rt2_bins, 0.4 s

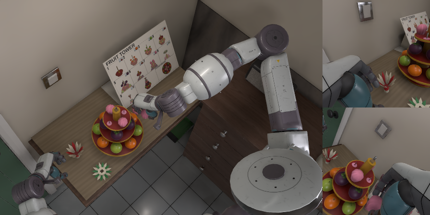R 629 -32 301, 1 -12 -99, 98 19 -1, 33, tips 22 32 153, 30 85 154, 6 84 154. L 720 362 173, -18 -39 -91, -91 42 0, 43, tips 22 -27 153, 30 -90 154, 6 -90 154. Base. Camera 193 463 1577, 28 -39 -88, -70 -71 9

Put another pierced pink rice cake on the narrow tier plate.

0 161 193 177 128 128 134 217 128 128 128 128 128 128 128 128 128 128 128 128 128 128 128 163 128 128 128 128 128 128 128 128 128 128 128 128
